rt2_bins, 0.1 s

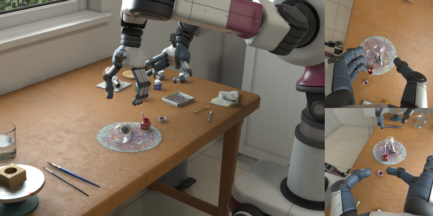R 510 144 129, -27 82 -51, 95 31 0, 32, tips 0 -26 129, 23 103 129, 0 24 131, -23 102 129. L 509 362 145, -7 25 -97, 97 26 0, 71, tips 0 46 145, 23 -43 147, 0 -43 147, -23 -43 147. Camera -349 1394 717, 52 -75 -41, -81 -59 4

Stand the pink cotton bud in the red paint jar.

1 128 128 128 128 128 128 190 128 128 128 128 128 128 128 128 128 128 128 128 128 128 128 128 128 128 111 128 128 128 128 128 128 128 128 128 128 128 128
